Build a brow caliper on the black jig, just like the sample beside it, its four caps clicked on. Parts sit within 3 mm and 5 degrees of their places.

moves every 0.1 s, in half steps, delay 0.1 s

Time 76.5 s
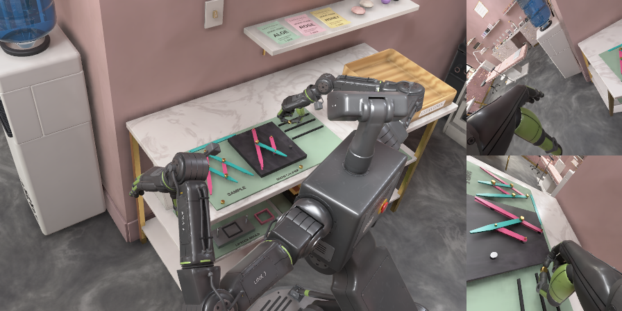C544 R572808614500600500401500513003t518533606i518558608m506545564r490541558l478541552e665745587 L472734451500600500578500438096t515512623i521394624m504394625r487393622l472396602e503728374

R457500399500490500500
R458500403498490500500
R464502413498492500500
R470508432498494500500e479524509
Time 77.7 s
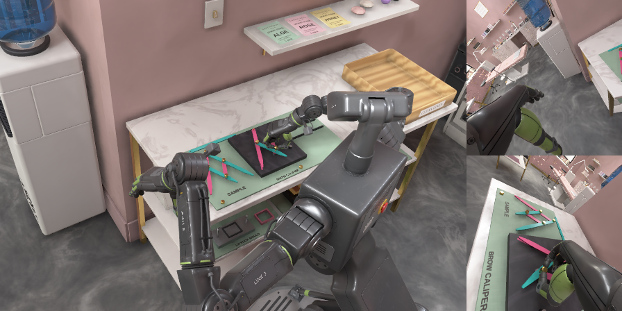C544 R560811585500600500400500503003t518533606i518558608m506545564r490541558l478541552e659752589 L471734451500600500578500438096t515512623i521394624m504394625r487393622l472396602e503728374

R500498500
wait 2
R500500500
R500504500
R502508500
R502508500
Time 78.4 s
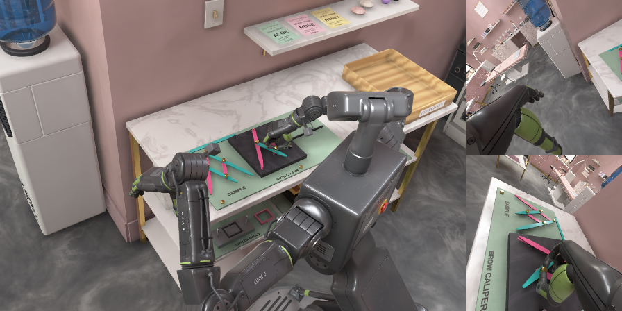C544 R559812585500600500400500503003t518533606i518558608m506545564r490541558l478541552e659753589 L471734451500600500578500438096t515512623i521394624m504394625r487393622l472396602e503728374

R502506500
R500506500
R500506500
hold
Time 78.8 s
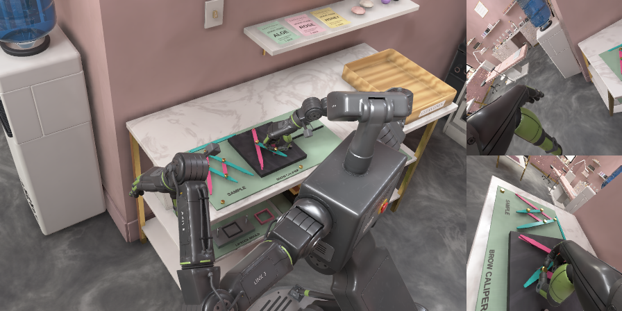C544 R559813585500600500400500503003t518534606i518558608m506545564r490541558l478541552e658753589 L471734451500600500578500438096t515512623i521394624m504394625r487393622l472396602e503728374

hold
hold
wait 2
R502500500
hold
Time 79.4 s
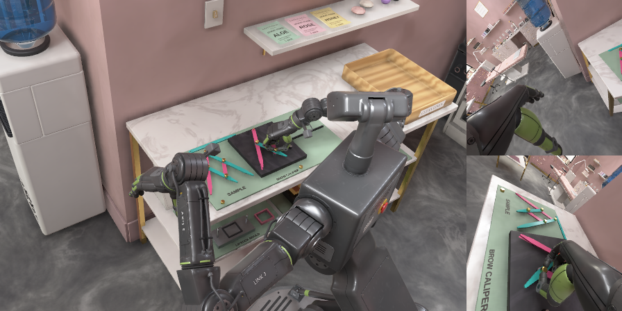C544 R559813585500600500400500503003t518534606i518558608m506545564r490541558l478541552e658753589 L471734451500600500578500438096t515512623i521394624m504394625r487393622l472396602e503728374

hold
Rt500502499i500497499
Rt500501500i500499500
Rt500498500i500502500
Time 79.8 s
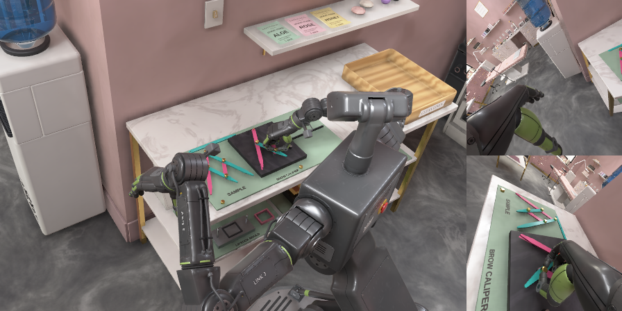C544 R560813585500600500400500503003t518534606i518559608m506545564r490541558l478541552e658753589 L471734451500600500578500438096t515512623i521394624m504394625r487393622l472396602e503728374

Rt500496500i500504499
Ri500503500
Rt500498500
R500496502t500501500i500502500m500499502r500500502l500500502
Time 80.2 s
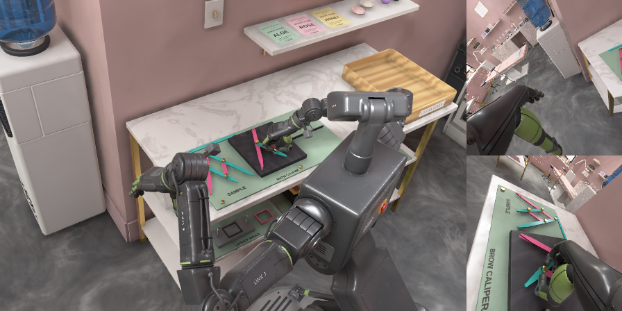C544 R560814585500600500400500503009t518530606i518562608m506545564r490541558l478541552e658753589 L471734451500600500578500438096t515512623i521394624m504394625r487393622l472396602e503728374

R500490500t500501500m500499505l500500503
R500484500m500499507r500499506l500500503
R500484500m500500506l501498505
R500488500m500500505r500499505l501498503
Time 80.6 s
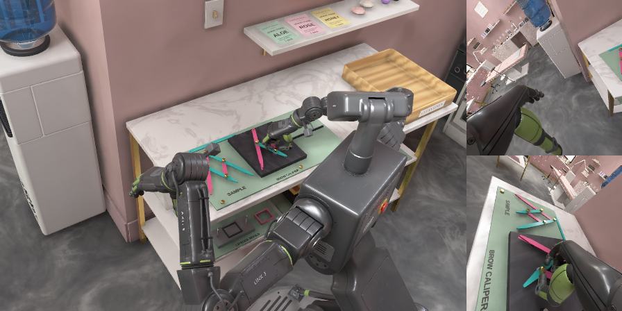C544 R560811585500600500400500503008t518531606i518564607m506543571r490540563l478540556e659752589 L471734451500600500578500438096t515512623i521394624m504394625r487393622l472396602e503728374

Rr500500502l501499503
Rr500500502
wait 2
Rt500505500i500495500
R498498500
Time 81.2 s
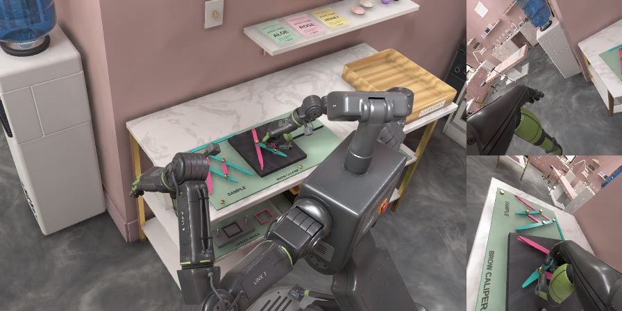C544 R560811585500600500400500503007t518532606i518563608m506543574r490540566l479539559e659752589 L471734451500600500578500438096t515512623i521394624m504394625r487393622l472396602e503728374

hold
Ri501495500
hold
R500500500i501495500
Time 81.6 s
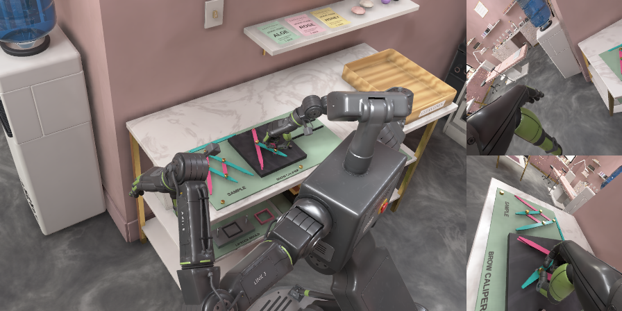C544 R559811585500600500400500503000t518536606i519557608m506543574r490540566l479539559e658752589 L471734451500600500578500438096t515512623i521394624m504394625r487393622l472396602e503728374

Rt500496500i500495500
R500502500t500498500i500498500
R500508500t500504498i500497498m500500499r500500499
R500514500t500504500i500498500m500500501r500501500
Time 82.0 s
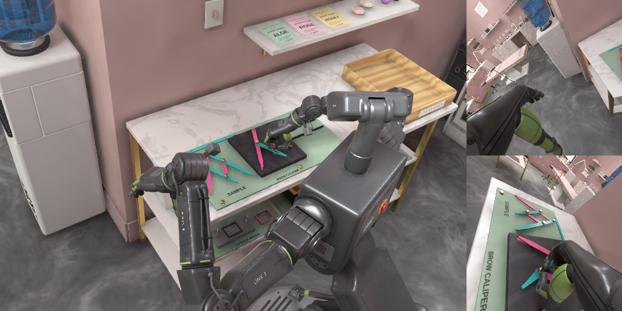C544 R559811585500600500400500503000t518535606i519553607m506543574r490540566l479539559e658753589 L471734451500600500578500438096t515512623i521394624m504394625r487393622l472396602e503728374

R502518500t500504501m500500501r500501500
R504524500t500503502
R504532500t500502502
R506538500r500499500
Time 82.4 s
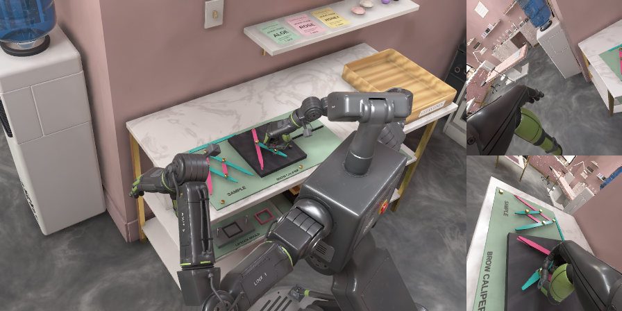C544 R558812585498600501400498503000t517539604i520551606m506543574r490541566l479539559e658753589 L472734450499600500578501438096t515512623i521394624m504394625r487393622l472396602e503728374

Rt501501502
Ri499503503
hold
hold
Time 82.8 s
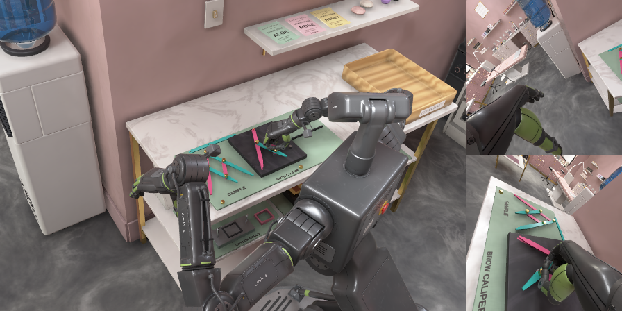C544 R559812585498600501400498503000t517540603i520552604m506543575r490540566l479539559e658753589 L472734450499600500578501438096t515512623i521394624m504394625r487393622l472396602e503728374

R506534500i499503503
Rt501500502i500500502m500500499
R506532500t501503500i500497500m500500498r500500498l500500499
R506520500t501499502i500501502r500500499
R506504500t500493503i498508503m499500500l500499500
R504482500t501489504i498513504m500500501r500500501l500500501
R504462498t500488504i497514503
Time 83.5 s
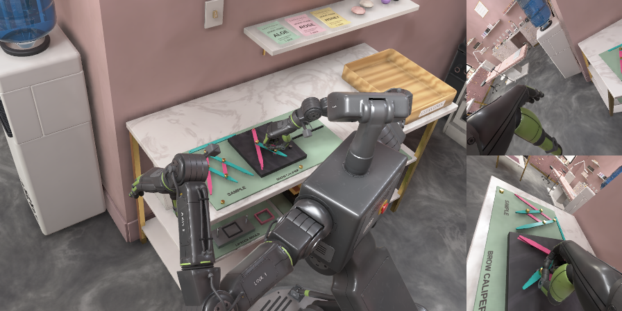C544 R559812585500600500400500503000t517538604i519555605m506543573r490540565l479539559e658753589 L471734451500600500578500438096t515512623i521394624m504394625r487393622l472396602e503728374

R502454498t500492502
R502464498i500503500
R500478500t500499500
Ri500499500
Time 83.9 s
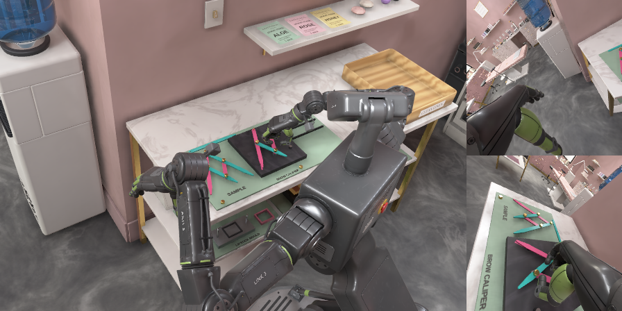C544 R559804585500600500400500503013t517528607i517567608m506543574r490540566l478539559e659750589 L472734451500600500578500438096t515512623i521394624m504394625r487393622l472396602e503728374

hold
hold
hold
B501506500
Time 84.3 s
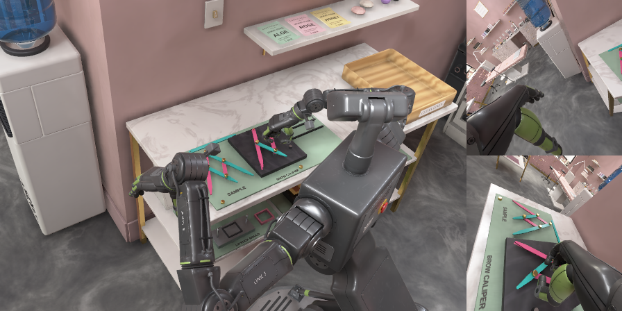C544 R559804585500600500400500503012t517528607i517566608m506543574r490540566l478539559e659750589 L471734451500600500578500438096t515512623i521394624m504394625r487393622l472396602e503728374

B502517500
B503529500
B504539500
B506548500
